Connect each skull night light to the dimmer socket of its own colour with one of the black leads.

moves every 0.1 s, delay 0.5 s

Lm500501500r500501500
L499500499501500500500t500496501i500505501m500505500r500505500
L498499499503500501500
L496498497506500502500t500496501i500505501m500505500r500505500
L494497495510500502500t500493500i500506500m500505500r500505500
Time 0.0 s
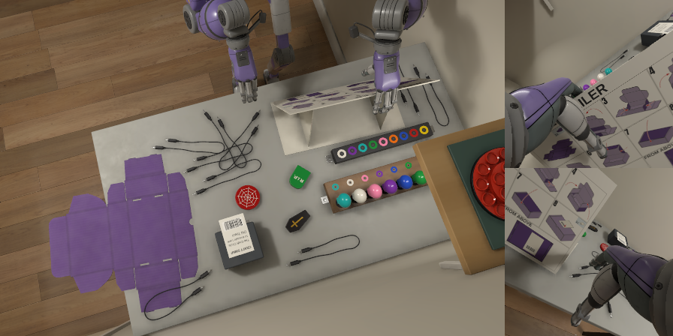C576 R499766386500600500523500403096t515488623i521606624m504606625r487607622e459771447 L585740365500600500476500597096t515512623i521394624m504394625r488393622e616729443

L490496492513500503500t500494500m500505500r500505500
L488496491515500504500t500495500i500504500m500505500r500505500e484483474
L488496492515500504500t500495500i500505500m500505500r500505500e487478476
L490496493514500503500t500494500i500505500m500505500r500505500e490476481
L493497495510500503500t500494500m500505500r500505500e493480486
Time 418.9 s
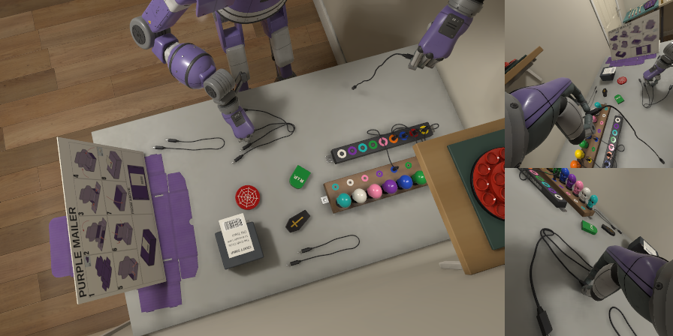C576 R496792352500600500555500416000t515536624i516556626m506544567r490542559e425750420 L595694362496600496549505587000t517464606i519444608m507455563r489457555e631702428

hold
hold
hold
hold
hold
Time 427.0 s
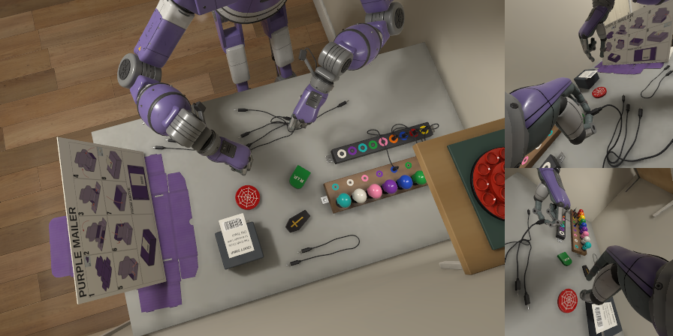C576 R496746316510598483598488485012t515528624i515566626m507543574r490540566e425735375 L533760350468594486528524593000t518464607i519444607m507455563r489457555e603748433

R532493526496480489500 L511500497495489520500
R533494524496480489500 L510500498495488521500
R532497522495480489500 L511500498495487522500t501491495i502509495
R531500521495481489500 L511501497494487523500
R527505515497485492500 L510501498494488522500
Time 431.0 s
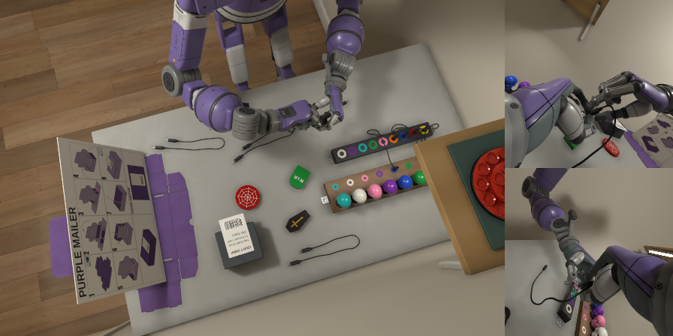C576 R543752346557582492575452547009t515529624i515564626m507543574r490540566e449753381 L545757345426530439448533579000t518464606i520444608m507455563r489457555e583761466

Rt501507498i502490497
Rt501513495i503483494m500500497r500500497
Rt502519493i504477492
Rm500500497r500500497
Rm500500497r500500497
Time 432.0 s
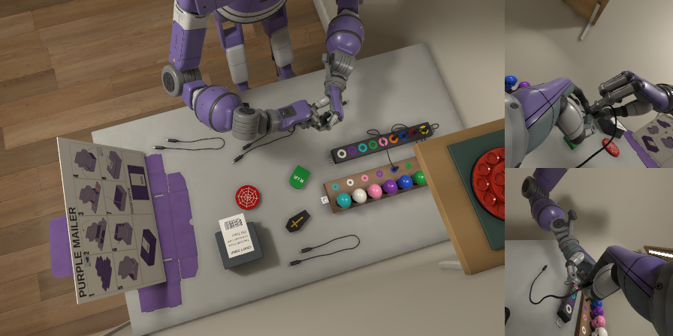C576 R543752346557581492574452547000t515536624i516555626m507544570r490540563e450753381 L545757345426530439448533579000t518464606i520444608m507455563r489457555e582761466

hold
Rm500501498r500501498
hold
Lt502491496i500509494
Rm500501499r500501499
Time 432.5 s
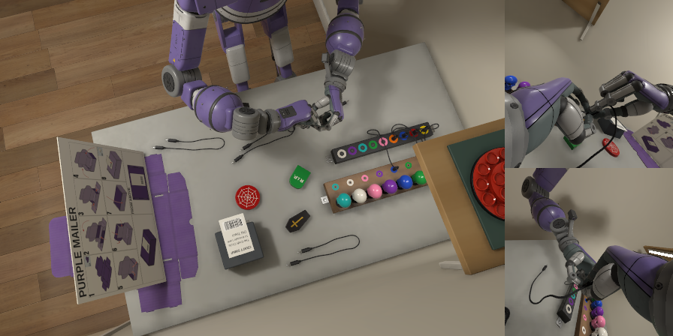C576 R543752346557581492574452547000t515536624i516555626m507544566r490541558e450753381 L545757345426530439448533579000t518464606i520444608m507455563r489457555e582761466

hold
hold
Lt501494497i501506496
Lt500499499i500501499
L500499500t500501500i500499500
Lt500502500i500498500
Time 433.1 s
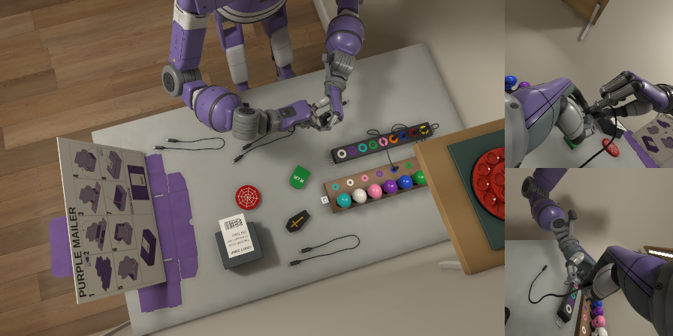C576 R543752346557581492574452547000t514536625i516555626m507545563r490543555e450753381 L545757345426529439448533579000t518464607i518444608m507455563r489457555e582761466

Lt500502500i500498500
Lt500503500i499497500
Lt500506500i499493500m500501504r500501503
Lt500505500m500501506r501503506
Lt500503500r501502508
Lm500500506r500502506
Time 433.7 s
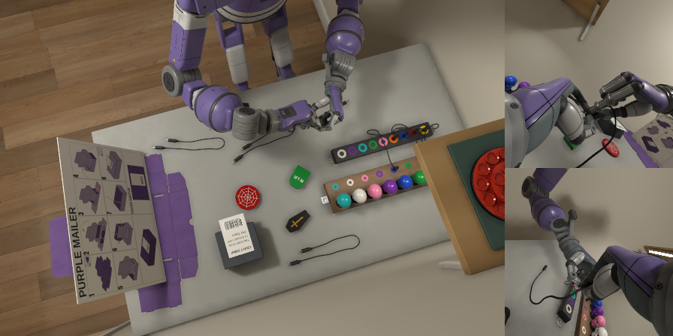C576 R543752346557582492574452547000t514536625i516555626m507545563r490543555e449753381 L545757345426529439448533579002t518465607i518442608m507455563r489457555e582761466

Lm500500505r500500504
Lm500501505r500500503
hold
hold
L502501501
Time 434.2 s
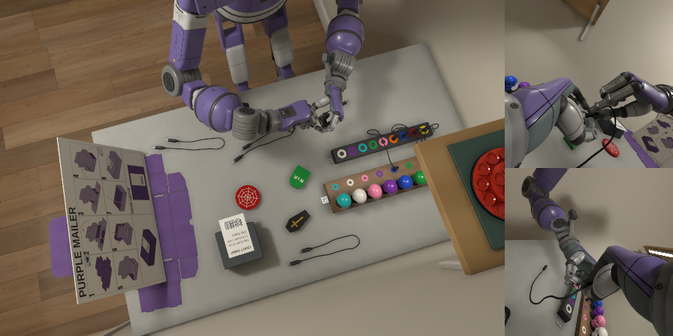C576 R543752346557582492575452547000t514536625i516555626m507545563r490543555e449753381 L545757345426530439448533579011t518471607i517435608m507456568r490460562e582761466

L508503504
L516506508
L527511515502500498500
R501501501 L535515521506499494500
R503502501501502501500 L535514525512498488500
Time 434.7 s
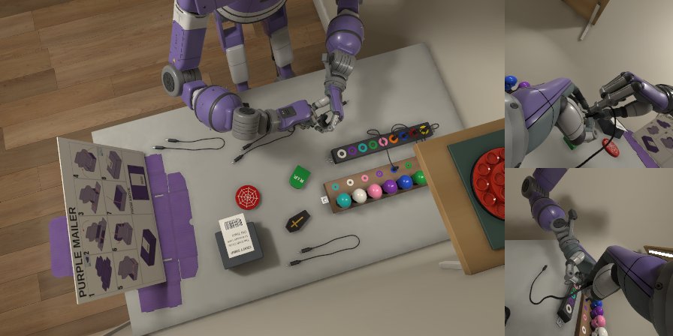C576 R543752346557582492575452547000t514536625i516555626m507545563r490543555e449753381 L545757345426530439448533579010t518471607i517435608m507457574r490460566e583761466

R506504502502504502500 L532513526516497484500
R509506503503506503500 L528513526518497481500
R511508504504507504500 L526513526520497480500
R513508504504508504500 L524513525520496480500e508492509
R515509504505509504500 L522514525521496479500
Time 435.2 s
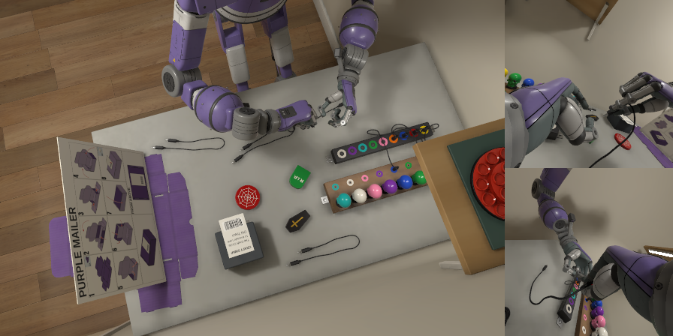C576 R544753347557582492575452545000t514536625i516555626m507545563r490543555e450753381 L560763354430542441450530581010t518471607i517435608m507457574r490460566e595754475

R516510504505510505500 L520514523521496479500
R516511505505511506500e516507509 L519515522521497479500
R518512506505511506500 L516518521522497478500
R519513506506512505500 L514520519522497479500
R520513505506512506500 L511522515519497481500
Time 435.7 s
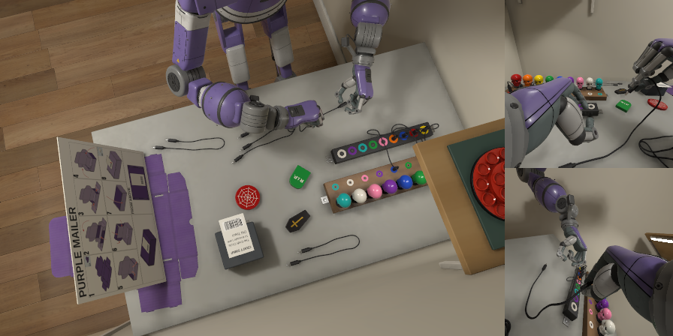C576 R550757348550586491583455531000t514536625i516555626m507545563r490543555e453755383 L574772368456581460453518587010t518471607i517435608m507457574r490460566e598749482

R517511505506511506500 L507523510515497485500
R513508504504508504500 L503521506
R508506503502506502500 L501517503503500498500
R504503501501503501500 L500509501
L500503500
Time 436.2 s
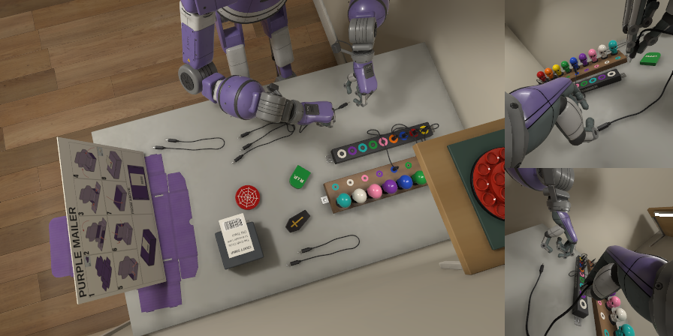C576 R559764351538592491592462508000t514536625i516555626m507545563r490543555e463759388 L584782380493599492452503588010t518471607i517435608m507457574r490460566e600751476

hold
hold
hold
hold
hold
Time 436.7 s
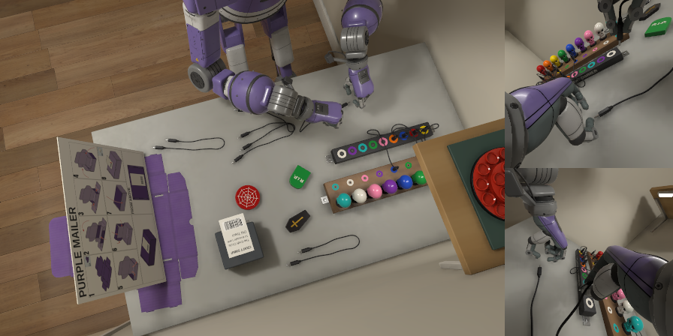C576 R563767352534594492594466498000t514536625i516555626m507545563r490543555e468760390 L586789382500600500451500587010t518471607i517435608m507457574r490460566e598752475

L499502499
L497504497
L495507495
L493511493500500499500
L493514493
L495514495
L498511498
L500507500
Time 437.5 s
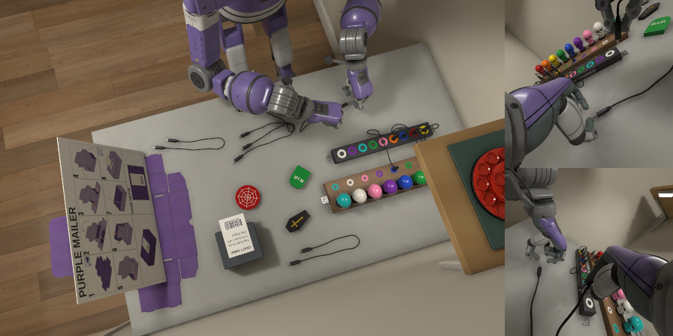C576 R563767352534594492594466498000t514536625i516555626m507545563r490543555e468760390 L584791381499600500451500587010t518471607i517435608m507457574r490460566e596753474

L500503500
hold
hold
Lt500495500i501505500
hold
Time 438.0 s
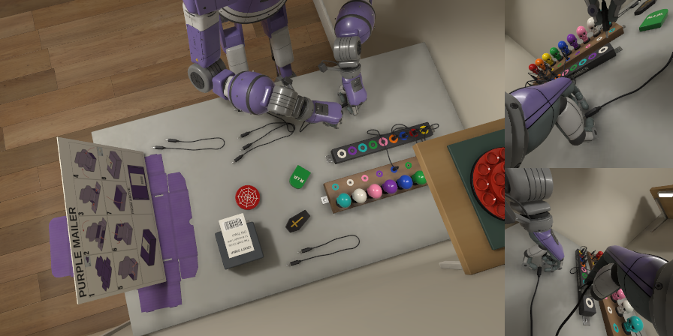C576 R563766352534594492594466498000t514536625i516555626m507545563r490543555e468760390 L582797379500600500451500587010t518471607i518435608m507457574r490460566e593755472

hold
Li500505500
Lt500499500
Lt500498500i500504501
Lt500501499i500501499
Lt501497498i501504498m500500498r500500498
L500501501t501493496i501507496m500500497r500500497
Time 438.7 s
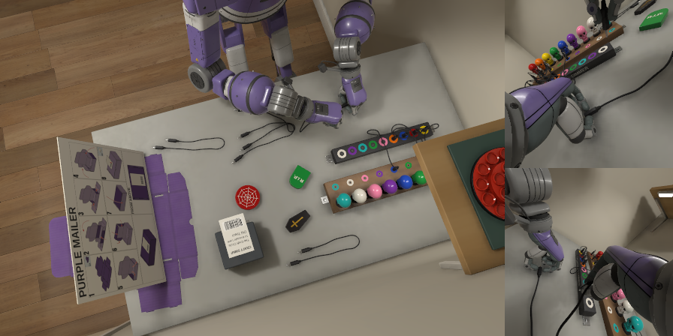C576 R563767352534594492594466498000t514536625i516555626m507545563r490543555e468760390 L582797379500600500451500587003t518467606i519440607m507457574r490460566e593755472

Lt501492496m500500497
L500500500t500493497m500500497r500500497
Lt500496498i501505498m500500497r500500497
Lt500498499i500503499m500500497
Lr500499498
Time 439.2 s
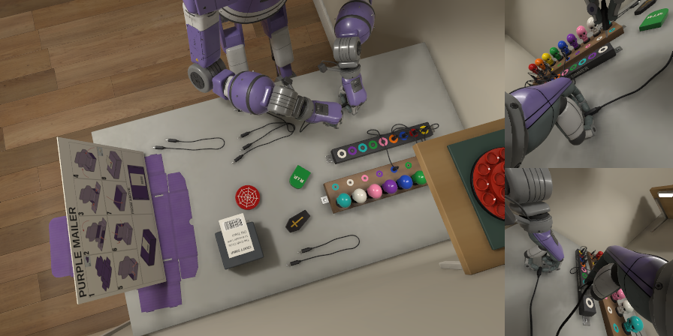C576 R563767352534594492594466498000t514536625i516555626m507545563r490543555e468760390 L582797379500600500451500587001t518466606i519443607m507457573r490460565e593755472

hold
R501500500 L500497500
R504501499500501501500e501498495 L500491500
R514501498500502503500e507495486 L502480500499500501500
R527500496500504505500e518491477 L505468499499500504500t500496499i501504498r500500501
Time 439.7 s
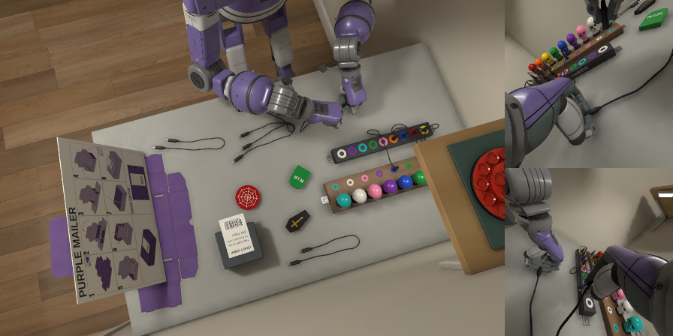C576 R563766352534594492594466498000t514536625i516555626m507545563r490543555e468760390 L582797379500600500451500587000t518465606i519443607m507457568r490459560e593755472

R541498494501506507500e530483467 L511462499497501509500t500495499i501505498
R551495492501507508500e539474459 L517463498495502515500t500495498i501506497m500499499r500500499
R558493490500507509500e548466460 L522465497494502519500t500494498i501507497
R560493489500507509500e558467475 L525467497493502521500t501493497m500499498r500499498
R555497491501507508500e557468487 L527468497492502522500i502508496
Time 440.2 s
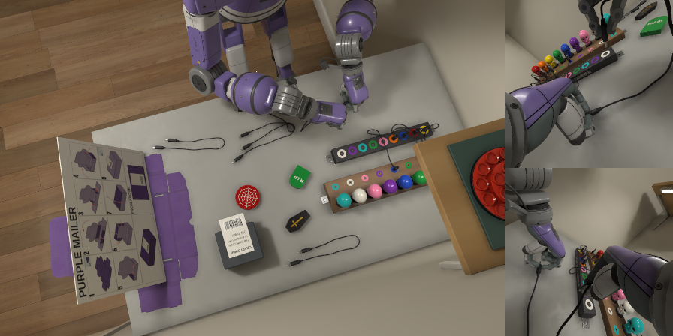C576 R569767351530595491595470495000t514536625i516555626m507545563r490543555e471758384 L583789379498600499451500587000t518465605i519444607m507457568r490459560e596755471

R551505494501507508500e551464488 L528469497492502524500t501492496i502509495m500500498r500499498
R541514494500506507500e539465490 L526469496492502523500
R526526495500505504500e524477495 L521474496493502520500t500490495i501510494m500500498e507491503
R512529497500503502500e510488497 L514481497495502514500
R504523499e502494496 L507489499497501508500
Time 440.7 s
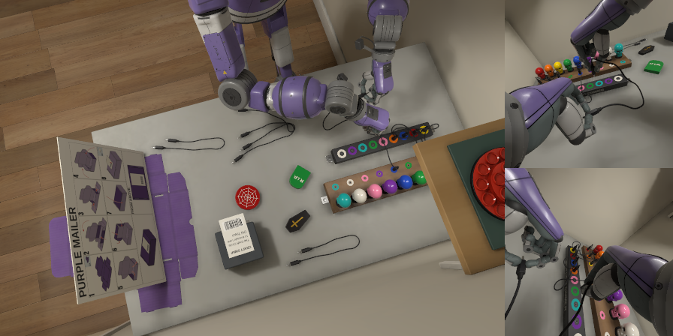C576 R597765346513599491597486483000t514536625i516555626m507545563r490543555e498742368 L593770377465593489455494589000t518464606i519444608m507455566r490458559e609744477

R501514500e499497497 L502495500499500504500t501491496r500499499
Re498499499
hold
hold
hold
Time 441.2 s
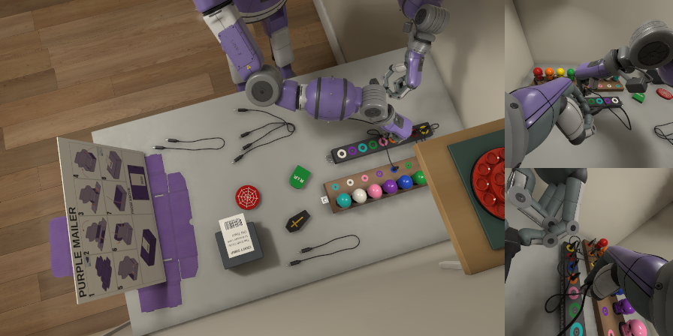C576 R609776344504599490597494475000t514536625i516555626m507545563r490543555e510730365 L602758375439577481460491591000t518464606i519444608m507455564r490457557e614739478

L500500500
hold
hold
hold
hold
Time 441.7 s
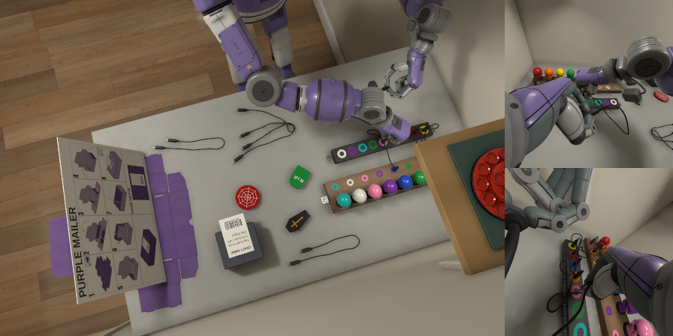C576 R609777344504599490597493476000t514536625i516555626m507545563r490543555e510730364 L602757375438576481460490591000t518465606i519445608m507456563r490456556e614739478

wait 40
Lt500491496i502510493m500499499
hold
hold
hold
hold
hold
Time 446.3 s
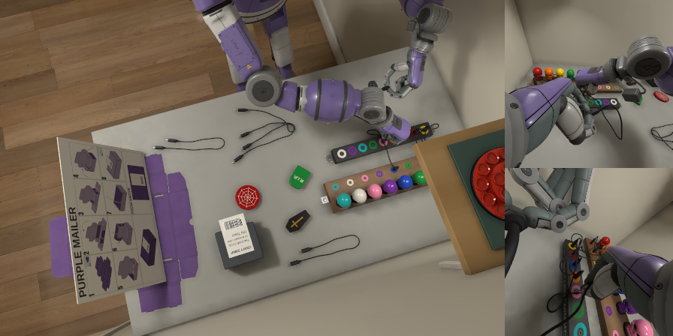C576 R609777344504599490597493476000t514536625i516555626m507545563r490543555e510730364 L602757375438576481460490591000t518465607i519445608m507455563r490456556e614739478

hold
hold
hold
hold
hold
hold
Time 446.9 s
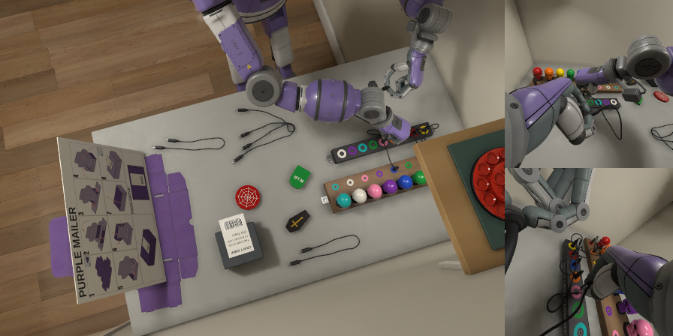C576 R609777344504599490597493476000t514536625i516555626m507545563r490543555e510730364 L602757375438576481460490591000t518465607i519445608m507455563r490456556e614739478

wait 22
R500503499504500500500
R500505498506500501500e504493497
R501506498505500501500e503492496
R500507499e502495498
R500508500e500498499
R499507500e500498499
R499506500e500500499
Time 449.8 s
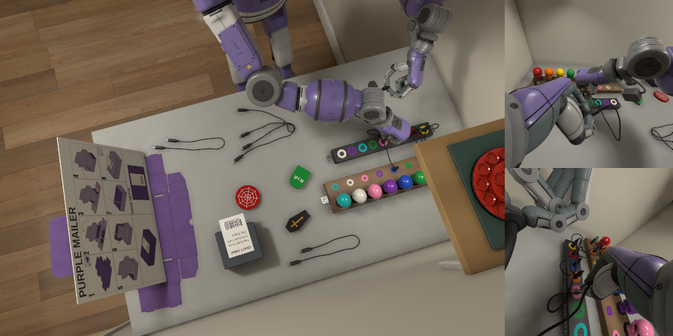C576 R609778344504600494597495475000t514536625i516555626m507545563r490543555e510729364 L602757375438576481460490591000t518465607i519445608m507455563r490456556e614739478

hold
hold
hold
hold
hold
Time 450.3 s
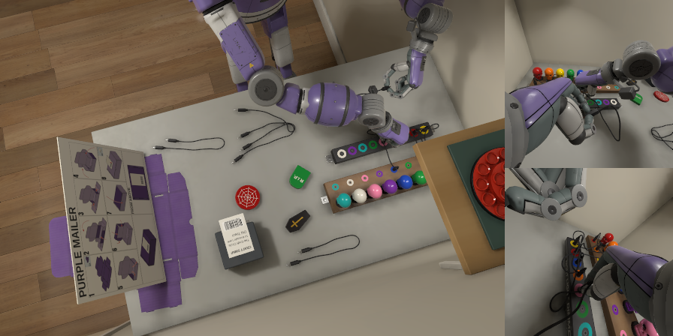C576 R609781344504600496597496475000t514536625i516555626m507545563r490543555e511727363 L602757375438576481460490591000t518465607i519445608m507455563r490456556e614739478

hold
hold
R499504500t503522492i505476490
R499505500t503525490i505473488e500498499
R499506500i505472487e500496498
R499507499t503526489e500497498
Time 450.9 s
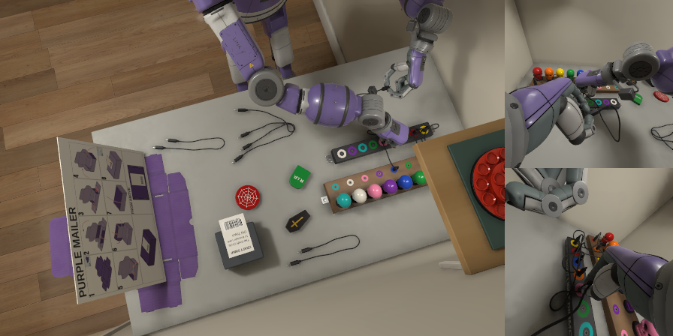C576 R609781344504600496597496475000t514536625i516555626m507545563r490543555e511727363 L602757375438576481460490591000t518465607i519445608m507455563r490456556e614739478

hold
hold
hold
hold
hold
hold
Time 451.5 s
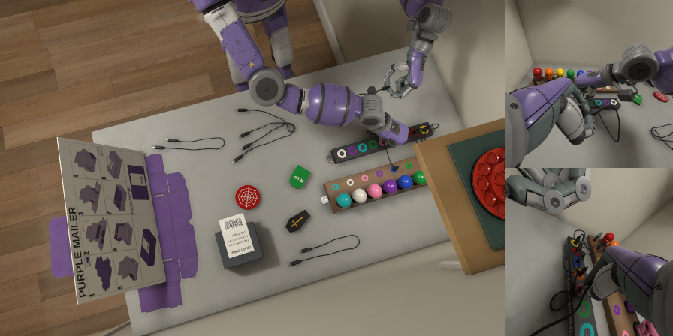C576 R610782344504600496597495475000t514536624i517555627m507545563r490543555e511726362 L602757375438576481460490591000t518465607i519445608m507455563r490456556e614739478

hold
hold
hold
hold
hold
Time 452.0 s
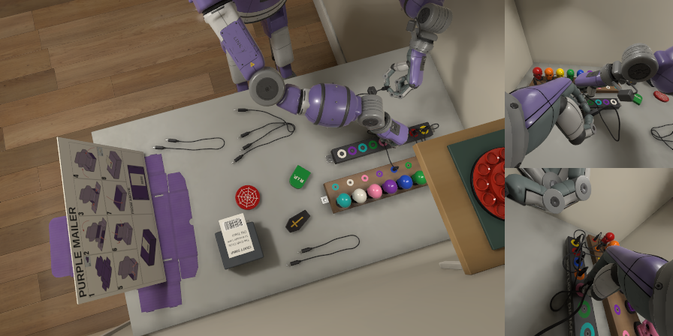C576 R610782344504600496597495475000t513537624i517555627m507545563r490543555e511726362 L602757375438576481460490591000t518465607i519445608m507455563r490456556e614739478

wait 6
R499502500500500500500t505525490
R499499500t504519493i503478491m500499501r500500502e498496496
R500499500t503505497i500494496m500498506r500499505e499494495
Rt502494500i498508499m500499508r500496507e500494496
Rt502492500i499511499m500501507r500497507
R500497500t502491500i499512499m500501504r500499506e500494497
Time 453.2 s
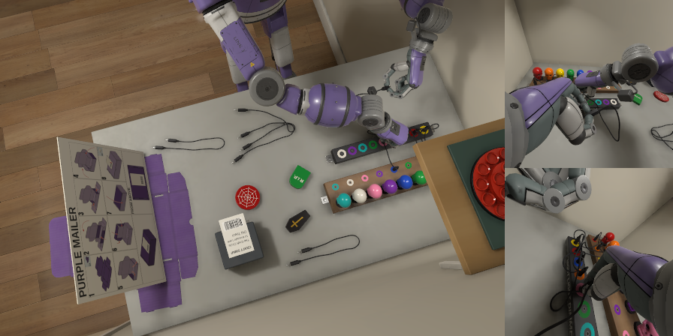C576 R610782344504600496597495475000t513537624i517555627m507545563r490543555e511726362 L602757375438576481460490591000t518465607i519445608m507455563r490456556e614739478

R500493500t500494501i499507500e499489494 L500500499499501500500
R500486500t500498500i500502500m499500502e498483490 L500500497498501502500
R499474501500499499500t500501500m499499501e495479485 L501498493496502504500
R497462502498498499500i500499500m500499501e491479483 L502496489493503506500
R494451503495495497500m500499501e484479481 L503495484491505508500
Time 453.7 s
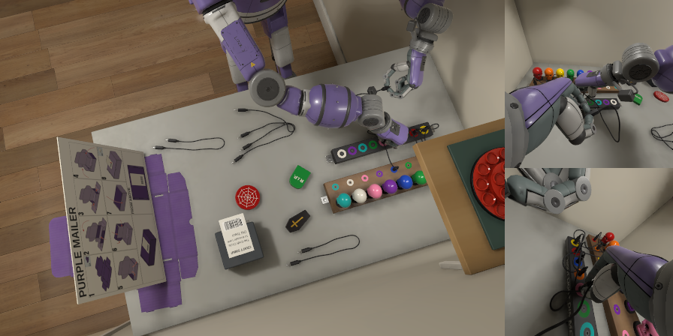C576 R610782344504600496597495475008t515530624i516563625m507545571r490539563e511723360 L602757375438576481460490591000t518465607i519445608m507455563r490456556e614739478

R490448505493492495500e479479481 L503494481489506510500
R488447505491490493500 L503493479488506510500
R486449507490489492500 L503493478487506510500
R485452507489488492500 L503493477487507511500
R485453507489487491500 L503492475487507512500
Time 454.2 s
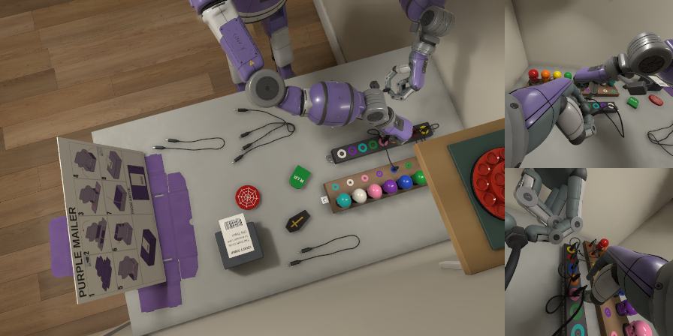C576 R609769344506600494597493477013t515527624i515567625m506544573r490540566e507713352 L603756371432570478464494593000t518465607i519445608m507455563r490456556e613742474

R485456507488485490500 L504492472486508513500
R486464505487485490500 L504491471484508513500
R492477501489488492500 L503491472484507513500
R498493498492491494500 L502493476487507512500
R503504497496495497500 L502496483491505508500
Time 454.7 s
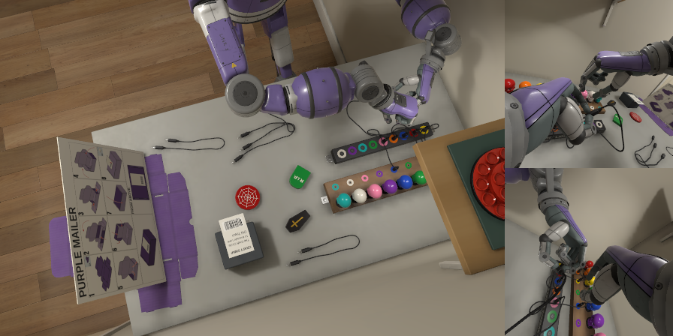C576 R603741347522595478597477499012t515528624i515566625m506543574r490540566e493704344 L604751359417549474476510597000t518465607i519445608m507455563r490456556e609748459

R505509496498498499500 L501498490495502504500
L501499497498501502500
R501502500
L500500500
hold
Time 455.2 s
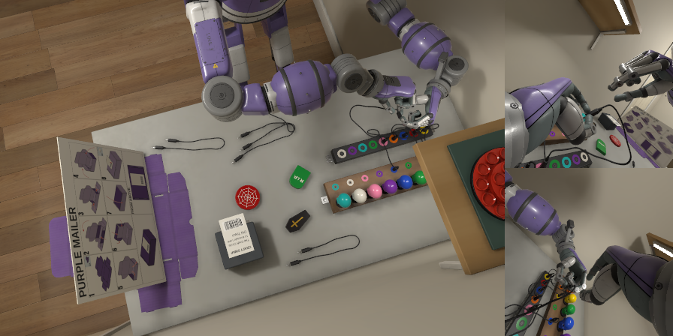C576 R599728348541585468590466526012t515528624i515566625m506543574r490540566e485702341 L604746345405522478485531594000t518465607i519445608m507455563r490456556e605748437

hold
hold
hold
hold
hold
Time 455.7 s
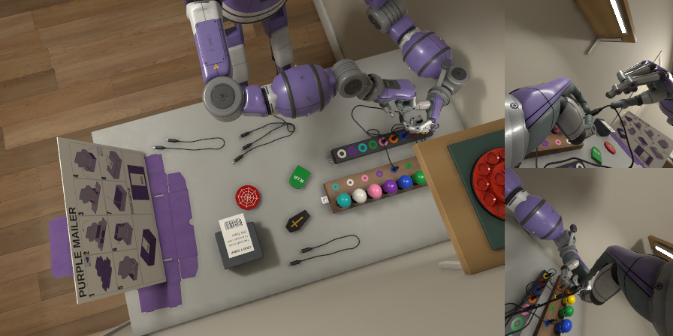C576 R600730347542585467590466526012t515528624i515566625m506543574r490540566e485702342 L605745344404518478485533593000t518465607i519445608m507455563r490456556e605748435

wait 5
R501503499502501499500
R502506498504502498500
R503510495506503496500
R504514494508504494500
R505518495509505493500
R506518497508504494500
R505514502505503496500
R503509504
hold
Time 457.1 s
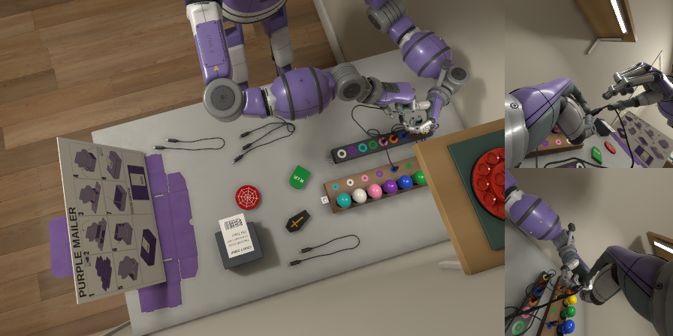C576 R601733346545585472589460521012t515528624i515566625m506543574r490540566e485708343 L605745344404518478485533593000t518465607i519445608m507455563r490456556e605748435

R501501501
hold
hold
hold
hold
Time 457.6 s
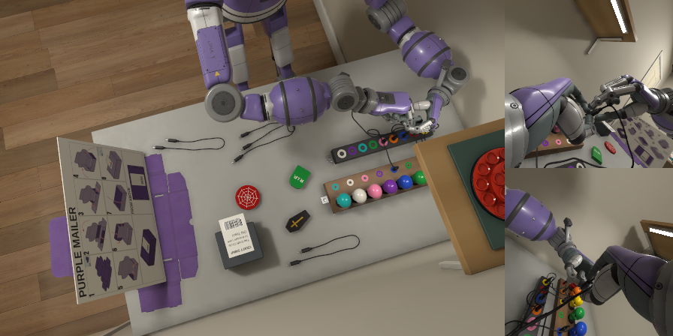C576 R604740346549584477587452512012t515528624i515566625m506543574r490540566e485717346 L605745344404518478485533593000t518465607i519445608m507455563r490456556e605748435

hold
hold
hold
hold
Rt500504500i500496500
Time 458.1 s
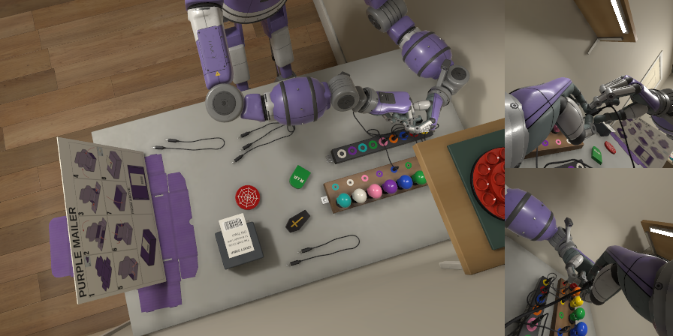C576 R604740346549584477587452512012t515528624i515566625m506543574r490540566e485717346 L605745344404518478485533593000t518465607i519445608m507455563r490456556e605748435

hold
Rt500504500i500496500
Rt499503500i500495500
Rt499503500
Rt500503500i501495500
Rt500504500i500495500
Rt500504500i500500499
Rt500504500i500501499
Rt501502499i501494498
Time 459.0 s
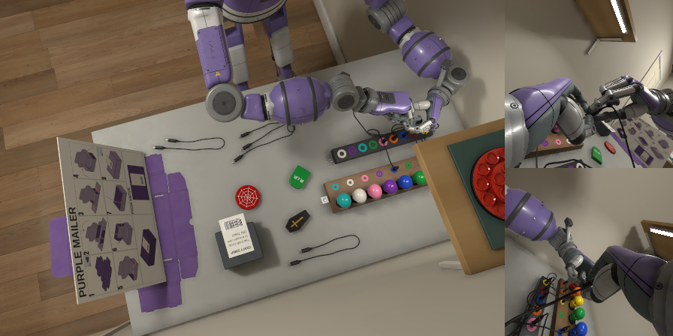C576 R604740346549584477587452512004t515533624i515560625m506543574r490540566e485717346 L605745344404518478485533593000t518465607i519445608m507455563r490456556e605748435

Rt501508497i502487497m500500498r500500498
Rt502514494i503481494m500500497r500500497
Rt502516494i503481493m500500497
Rm500500497r500500497
Rm500500497r500500497
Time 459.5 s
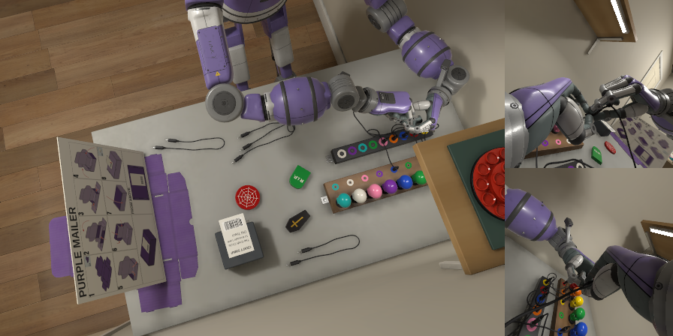C576 R604740346549584477587452512000t515537624i516560625m506544574r490540566e485717346 L605745344404518478485533593000t518465607i519445608m507455563r490456556e605748435

Rm500500497
Rm500500497r500500497
Lt501495498i501505497
Rm500500497r500501497 Lt501500500i500501500
L501500500t500501500i500499500
Lt500502500i500498500
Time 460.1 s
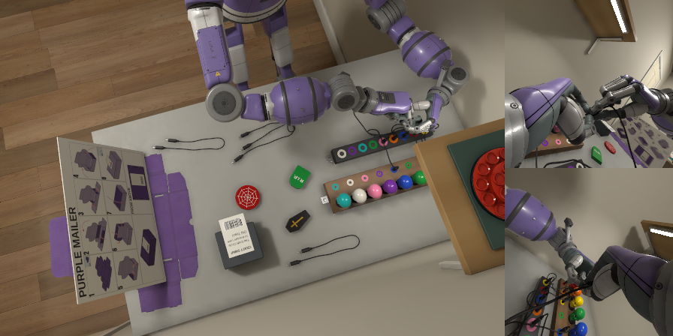C576 R604740346549584477587452512000t515537624i516556625m506544569r490540561e485717346 L604745344404518478485533593000t518465607i519445608m507455563r490456556e605748435

Rm500500497r500501499 Lt500503500i500497500
Lt500503500i500497500
Lt500505500i499492500m500501504r500502504
Rm500501499r500501499 Lt500503499m500502507r500503506
Lm500502507r500503507
Lm499501507r500501505
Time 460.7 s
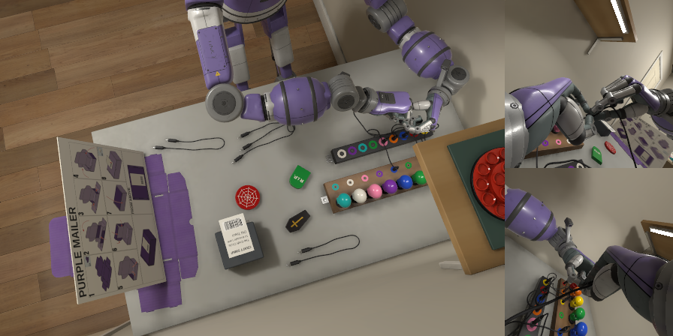C576 R604740346549584477587452512000t515536624i516556625m506544565r490541557e485717346 L605745344404518478485533593003t518467607i519443608m507455563r490456556e605748435

Lr500500504
Lm500500504
hold
hold
L503501500
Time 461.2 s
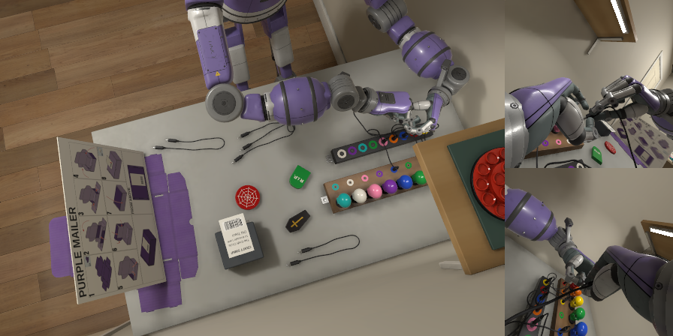C576 R604740346549584477587452512000t515536624i516556625m506545563r490543556e485717346 L605745344404518478485533593010t518471606i518435608m507457570r490460563e605748435

L509504500
R499504496501500502500 L510499498500500499500
R496510489502501505500 L505489497499499498500
R493518477504501509500 L496481497499499497500
R489525465505502514500 L488478500499499496500
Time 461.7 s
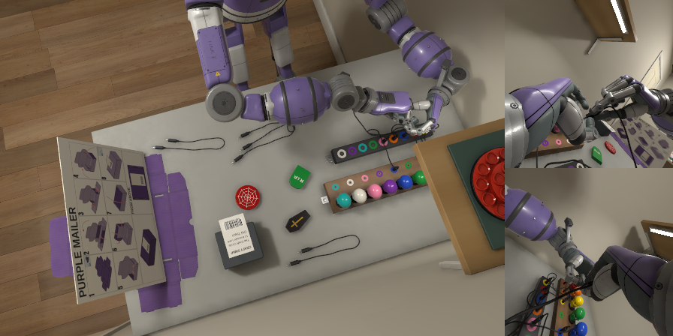C576 R604740346549584477587452512000t515536624i516556625m506545563r490543556e485717346 L605745344404518478485533593010t518471606i518435608m507457574r490459566e605748435

R487527457506503516500 L487480502499499496500
R486528455506503516500 L491486504499499497500
R487531456506503516500 L499492505499499497500
R488535461506503515500 L508499506499498497500
R491539470505503513500 L514504506499499497500
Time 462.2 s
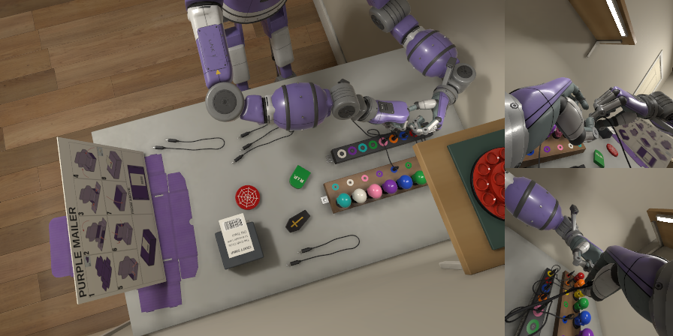C576 R601748337538591481593463508000t515536624i516556625m506545563r490543556e486710344 L605739343405522477486535593010t518471606i518435608m507457574r490459566e606747435

R494542481503502509500 L517507506499499498500
R497537490501501504500 L514505504499499498500
R498526496 L507503502
R499514499 L502501500
R500506499
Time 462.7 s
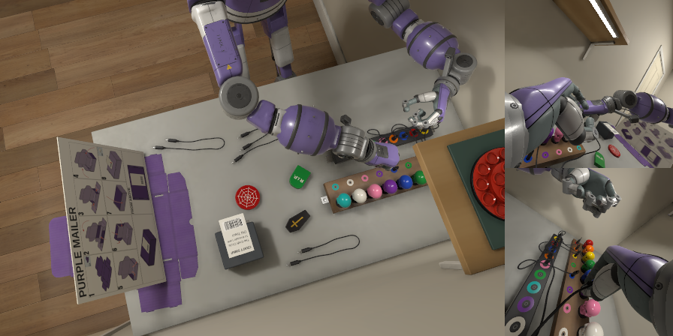C576 R593766316511599491599489500000t515536624i516556625m506545563r490543556e496709346 L606737345407528474486537592010t518471606i518435608m507457574r490459566e607747439

L500500500
R500500500500500501500
hold
hold
hold
